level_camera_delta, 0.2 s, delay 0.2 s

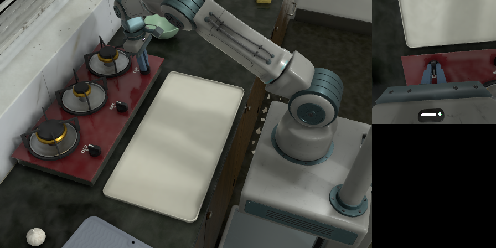R -130 975 1153, 17 98 -5, -33 0 -95, 11. Camera 1067, 1 74 67, 100 -1 0

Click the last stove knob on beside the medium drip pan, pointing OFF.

R500511500500500500489
